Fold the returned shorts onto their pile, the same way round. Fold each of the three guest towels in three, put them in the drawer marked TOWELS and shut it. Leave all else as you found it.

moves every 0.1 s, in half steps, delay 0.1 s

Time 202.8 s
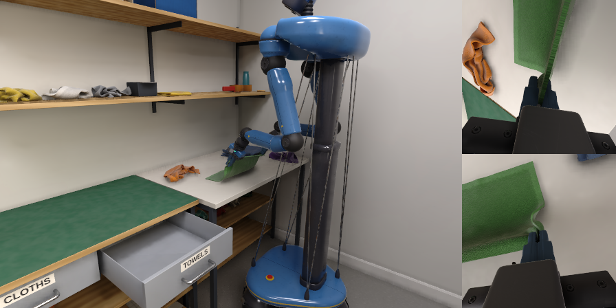C515 R555623707459586532562500579004e647567648 L498622636459585533566553447007e570568553

R531540478493502490500 L531540475493500490500
R533544474492500488500 L533544474492500488500
R536550472490500488500 L536548472489500486500
R536552472489500486500 L536548472487500484500
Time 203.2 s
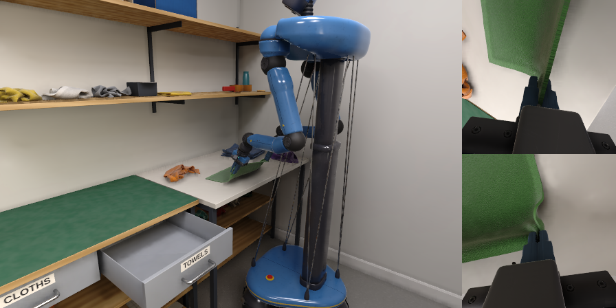C515 R562633701466590527562500578004e650565647 L505632630465590527570544444007e571566550

R536552472487500484500 L535548470487500484500
R536552472489500486500 L535548470489500486500
R535548473490500488500 L533544474491500487500
R522528483493500490500 L521526484493500490500
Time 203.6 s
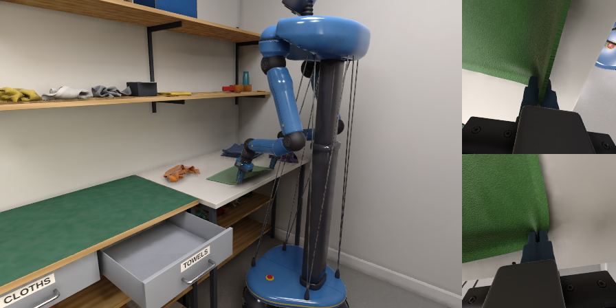C515 R570644695476595518562501578004e651565647 L513643624475595519574531441007e571566549

L507508493
hold
hold
R501502502 L502496499500500500523
L507492496
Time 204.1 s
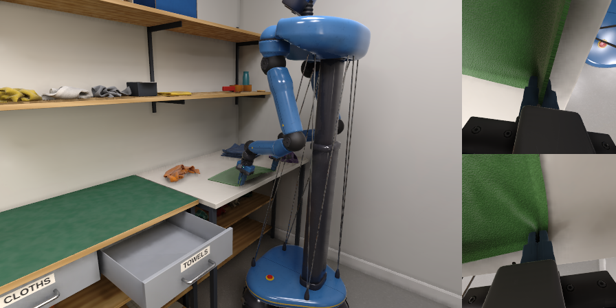C515 R572646693478596516562500579004e651565647 L515645622478596517575528440007e571566549

L517484486
L526476478
L530474476
L527472480502498499516
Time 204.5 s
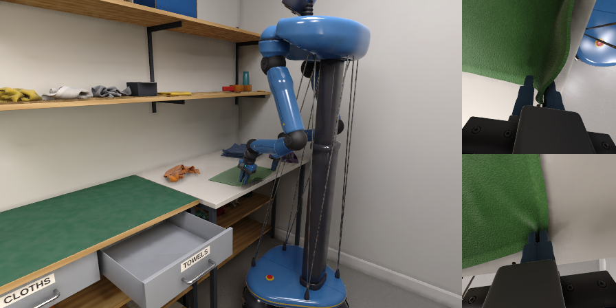C515 R572646693478596516562500579004e651565647 L519642620478596517575528440026e572563544

L515462497505488497500
L498452516509476496500
L491446523509470496500
L491448530509470496500
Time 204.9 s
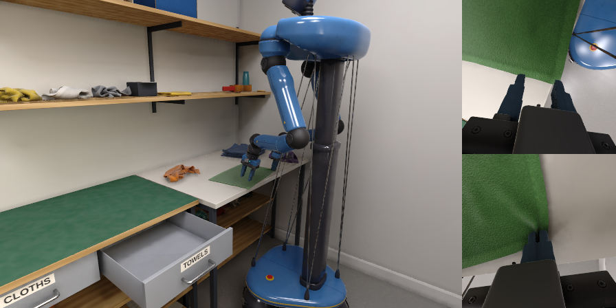C515 R572646693479596517562500578004e651565647 L522633619478596519581529449042e572561539

L490468551511472495500
L491490575511472495500
L491498585508470495500
L490498588508470495500
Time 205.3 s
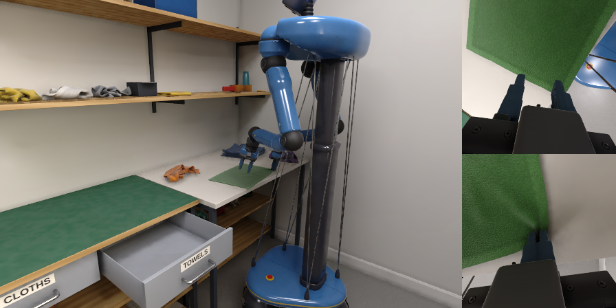C515 R572646693478596517562500578004e651565647 L520626630476595521591529471042e565565544

L490496588511470495500
L492496586511470495500
L493498585511472495500
L491498585511472495500
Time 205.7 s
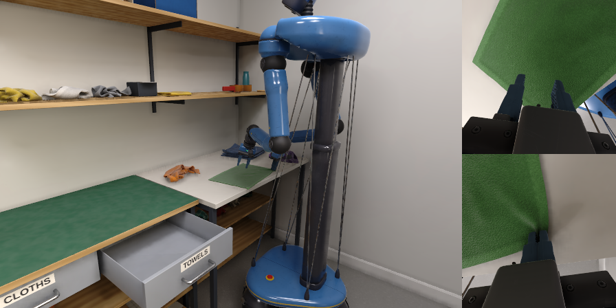C515 R572646693479596517562500578004e651565647 L518626649475594523596527495042e556572559

L491496585511470495500
L491496585509470496500
L491498585509472496500
L492498584511472495500
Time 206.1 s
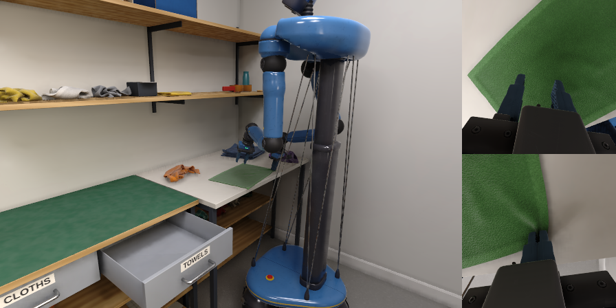C515 R572646693479596517562500578004e651565647 L516625668473593524595523519042e550575576

L500504581511470495500
L508510578511468495500
L512514578512468497500
L512514578512470497500
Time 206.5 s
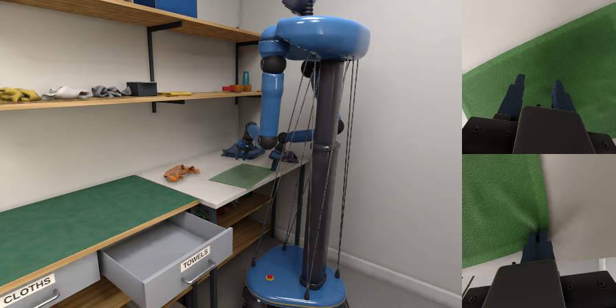C515 R572646693479596517562500578004e651565647 L515626686470592525589517543042e547574593

L511514576511470495500
L511514576511468495500
L513514575513468494500
L513514575513470494500
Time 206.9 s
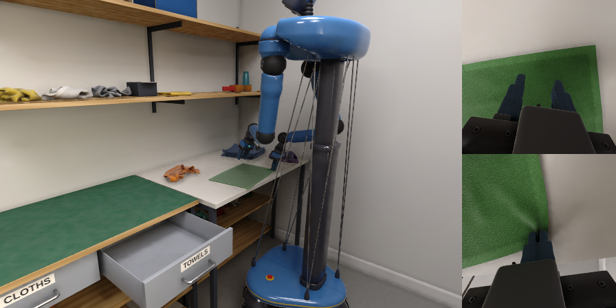C515 R572646693479596517562500578004e651565647 L518630703466591525576510564042e546570609

L511516576511470495500
L512516573511472495500
L510524556508482497500
L508534538
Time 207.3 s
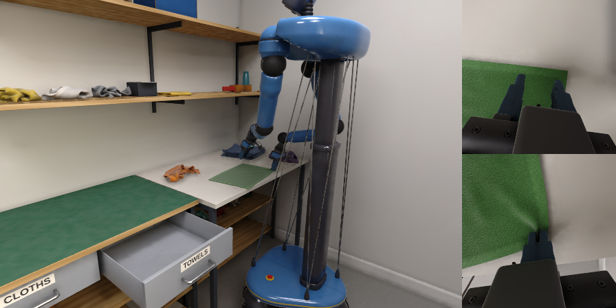C515 R572646693479596517562500578004e651565647 L521633720464590525559501581042e546562628

L507538529
L506536524
L504522514
hold
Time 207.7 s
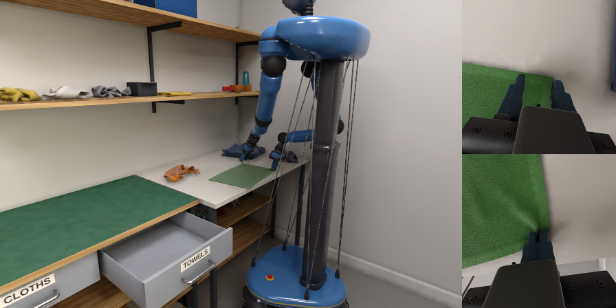C515 R572646693479596517562500578004e651565647 L522641728463590525557500582042e546552642

hold
hold
L500500500500502500500
L500504500500512500500
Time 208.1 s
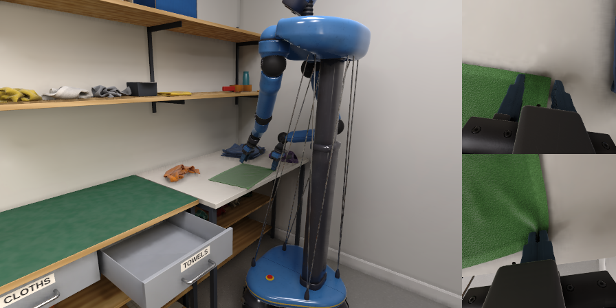C515 R572646693479596517562500578004e651565647 L522642728464590525557500582042e546551643

L500508500500522500500
L501510497501526502500
L499508498501526502500
L499510498501516502500
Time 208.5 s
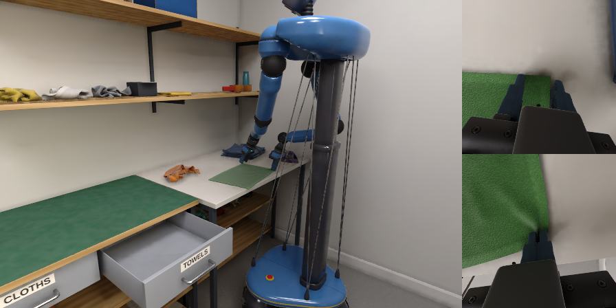C515 R572646693479596516562500578004e651565647 L523643728467589530568500573042e546554639

L500510500
L502512499
L500510500
L500510500
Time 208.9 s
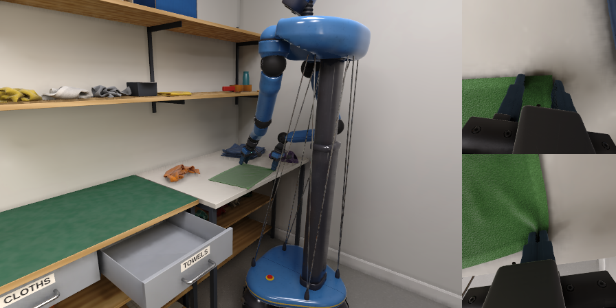C515 R572646693479596517562500578004e651565647 L522646728468589533573500568042e545555639

L500512500
R500500500 L500500500
hold
hold
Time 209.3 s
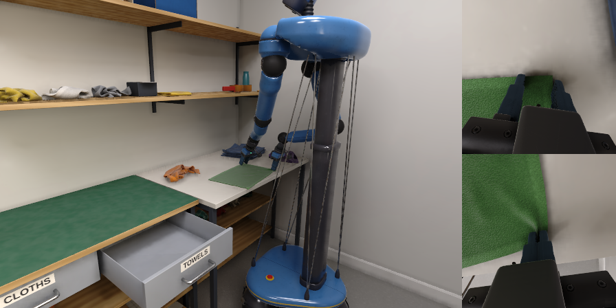C515 R572646693479596517562500578004e651565647 L523646728468589533573500568042e545554640

hold
hold
hold
hold
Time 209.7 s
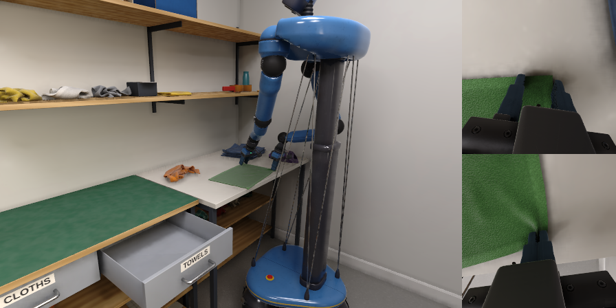C515 R572646693479596517562500578004e651565647 L522646728469589533573500568042e545554639

L499502498
L499504498
hold
L499504498
hold
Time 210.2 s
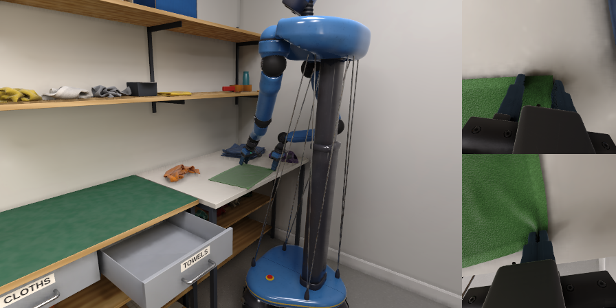C515 R572646693479596517562500578004e651565647 L522646728469589533573500568042e545554640

L497506499499500498490
L497506499499500498490
L499506498500500500490
hold
L499506498500500500495
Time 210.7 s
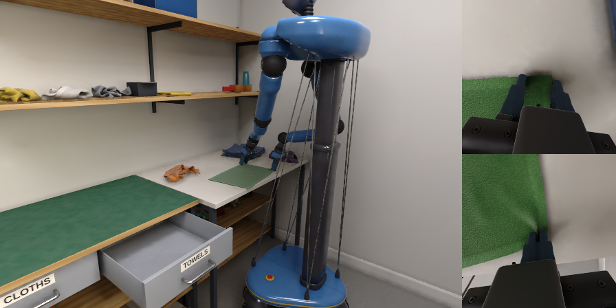C515 R572646693479596517562500578004e651565647 L522646728469589533573500568032e545553640

hold
hold
hold
hold
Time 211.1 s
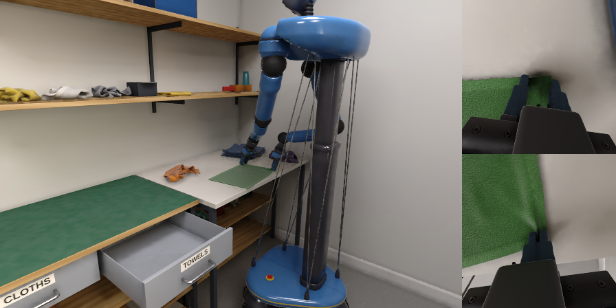C515 R572646693479596517562500578004e651565647 L522646728469589534573500568027e545553640

hold
L499506498500500500490
L499506498500500500490
L499508498497500499495
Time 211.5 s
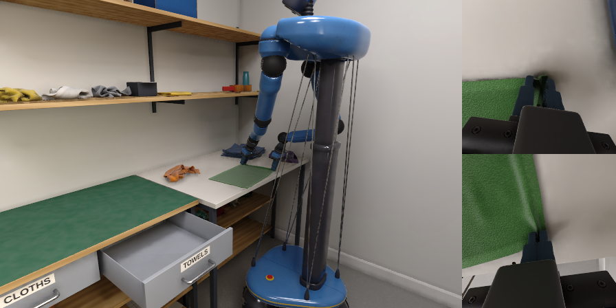C515 R572646693479596517562500578004e651565647 L522646728469589534573500568018e545553640

hold
L501506497500500500500
hold
hold
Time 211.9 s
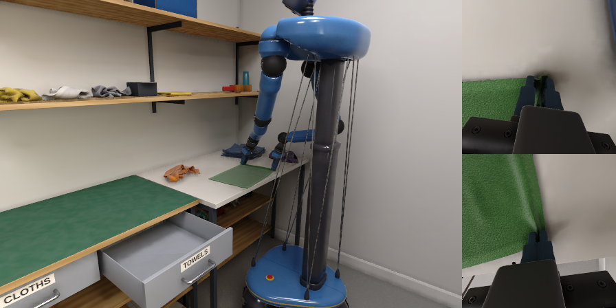C515 R572646693479596517562500579004e651565647 L522646728469589533573500568013e545553641

hold
L499508498500500500493
L499506498500500500493
hold
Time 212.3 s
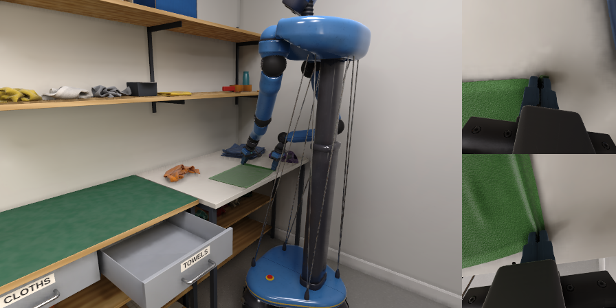C515 R572646693478596517562500579004e651565647 L522646729469589534573500568006e545553641

L498508497
hold
hold
hold
L498506497
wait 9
L498508497
hold
hold
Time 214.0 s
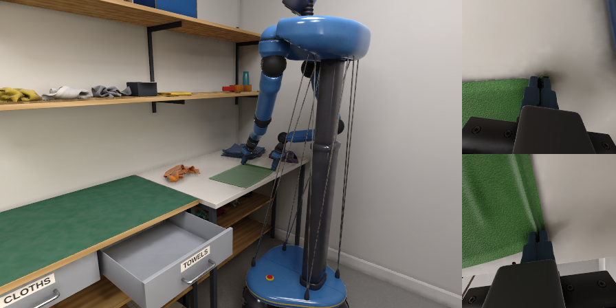C515 R572646693478596517562500579004e651565647 L522646729469589534573500568006e545553640

L498506497
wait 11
L498508497
hold
L498506497
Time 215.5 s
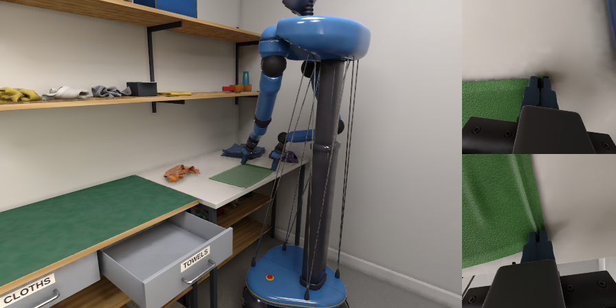C515 R572646693478596517562500579004e651565647 L522646729469589534573500568006e545553640

hold
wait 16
R495480496501500497500 L495486492501498497500
R492460491501500494500 L491466487501496494500
R491452487501500494500 L490454485501494494500
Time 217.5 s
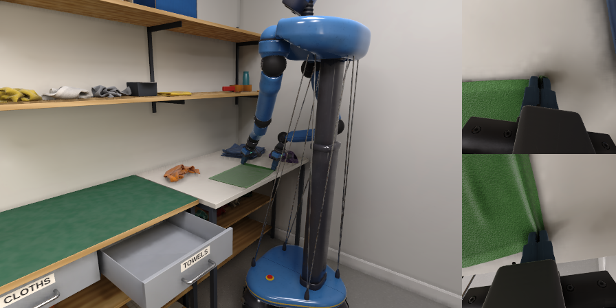C515 R571645693479596517562500579004e652565648 L522645728469589533573499569005e545556637

R489454483501500494500 L489452483503494493500
R485460477501498494500 L485458477503496493500
R480466473502498496500 L480466473501496494500
R478468469502500496500 L478468469501496494500
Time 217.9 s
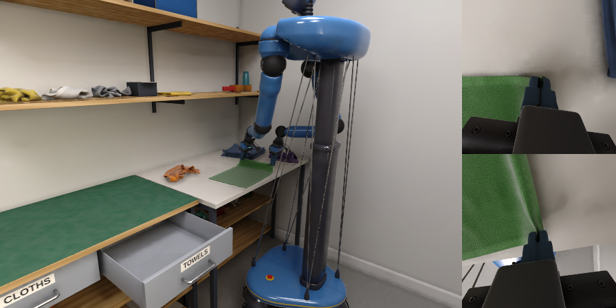C515 R569635689483597518561496579004e654565654 L519635724473590534570494571005e544563627

R477468468501500494500 L477468468503496493500
R473476463501498494500 L473476463503496493500
R471484459501498494500 L471484459501496494500
R470488457501500494500 L472488456501496494500
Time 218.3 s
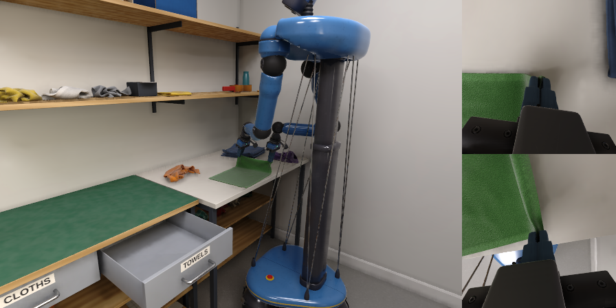C515 R564628682486597519560493579004e651567664 L514628716476591535567490573005e542567618

R470488457501500494500 L472488456502496496500
R470496457503498493500 L470496457504496495500
R472506456503498493500 L470506457503494493500
R472510456501500494500 L473512458501496494500
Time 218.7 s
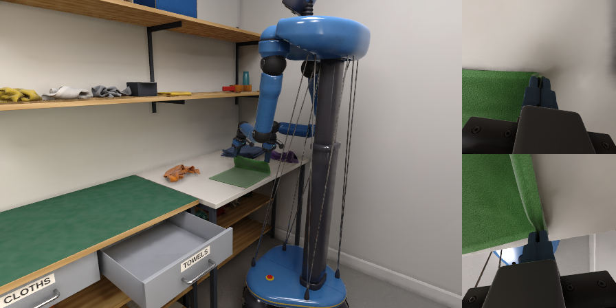C515 R557626672490597521559489580004e642571670 L508626707479591536565486575005e541570609

R472512461501500494500 L474512460501496494500
R475518466501498494500 L474516464501496494500
R478524469500498496500 L478524469501496494500
R479528471500500496500 L480528473501496494500
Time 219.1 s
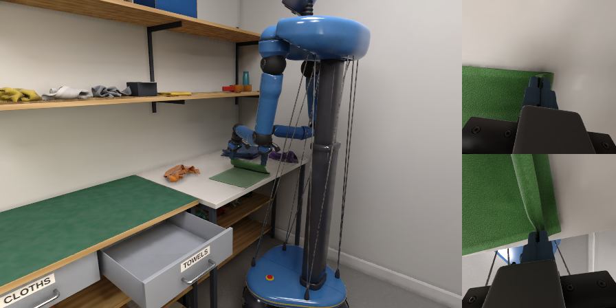C515 R551629663494597522558485580004e631573671 L502629698482592536561482577005e541572602

R483530473501500494500 L483530473501496494500
R487534480502498496500 L486534478504496495500
R490538485502498496500 L490538485504494495500
R492540488501500494500 L494542487501496494500
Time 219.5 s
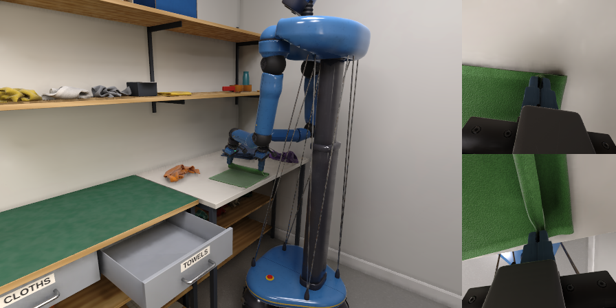C515 R547636657497597523557482580004e624574670 L498636692485592537558478578005e541573599

R493538490501500494500 L493538490501496494500
R496524493 L494522494
L499506498
hold
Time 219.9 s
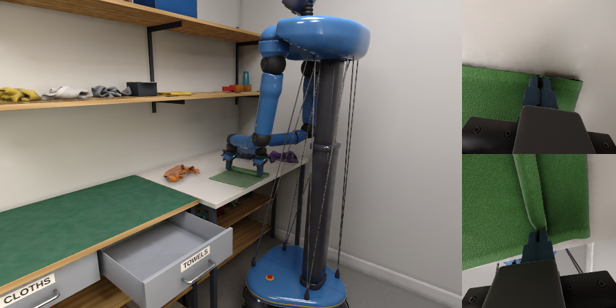C515 R545644655501597524556480580004e619575668 L496644690487592538555475580005e540573598

hold
hold
L500500500
hold
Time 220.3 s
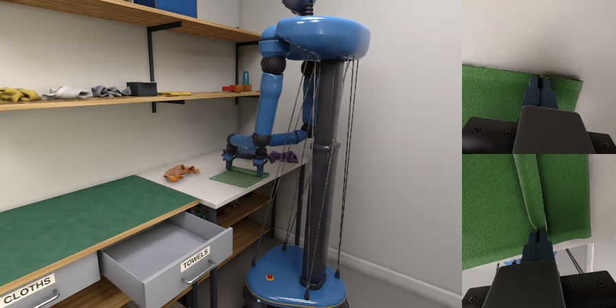C515 R545644655500597524556480580004e619575668 L496644690487592538555475580005e540573598

L501500502
L501500502
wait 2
R500500500500498500518 L499500498502500499517
R499500498
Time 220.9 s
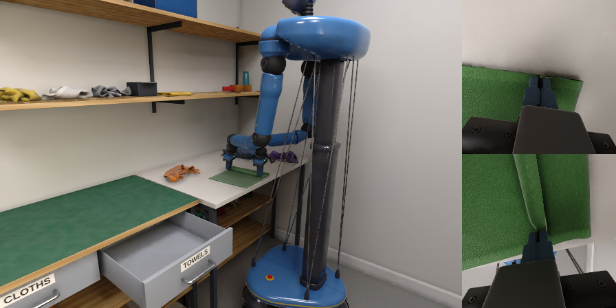C515 R545644655500597524556480580004e619575668 L497644690487592538555475580005e540573599

R498498497 L498498497500500500500
R498498497 L497498495
R496498493 L495498492
R492498488 L492498488
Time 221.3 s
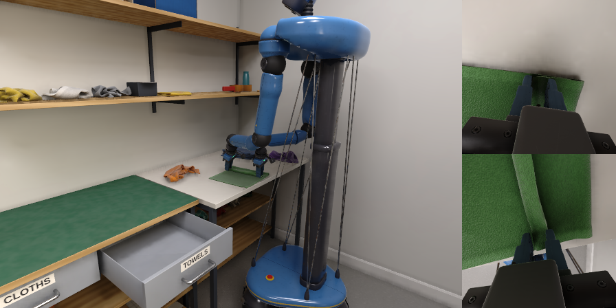C515 R545644655500597524556480581022e619575668 L496644689487592538555474579022e540573598

R486496483494500502500 L488498482497500502500
R482496480489502505500 L486498478493500504500
R482496480485502507500 L483496478492500505500
R484496479485500507500 L483496478492500505500
